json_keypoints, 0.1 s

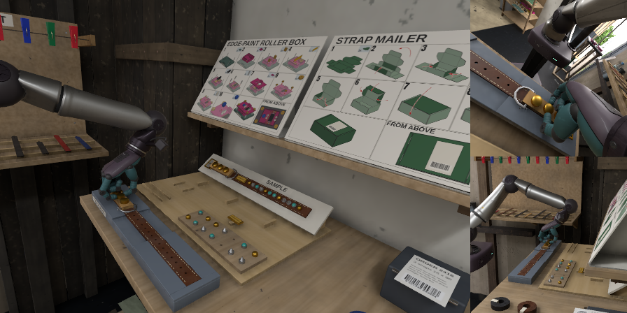R 481 99 34, 0 0 -100, -100 3 0, 8, tips 17 30 106, 18 63 107, 6 43 72, -10 40 64, -21 39 58. Base. Camera 207 -605 402, 69 66 -30, 71 -70 8
{"arm": {"points": [480.3, 99.8, 153.7, 495.0, 98.9, 33.8, 466.7, 99.7, 33.6], "thumb": [16.8, 29.8, 105.9], "index": [17.9, 62.9, 107.0], "middle": [6.3, 43.2, 71.6], "ring": [-9.6, 39.9, 63.9], "little": [-21.0, 39.2, 57.6]}, "base": [0.0, 0.0, 0.000]}

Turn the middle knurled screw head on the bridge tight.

{"arm": {"points": [482.3, 98.4, 154.9, 491.4, 92.4, 35.0, 475.5, 104.5, 34.9], "thumb": [18.6, 38.5, 102.5], "index": [18.9, 53.9, 104.0], "middle": [6.3, 43.2, 68.6], "ring": [-9.6, 39.9, 60.9], "little": [-20.4, 39.1, 55.6]}}
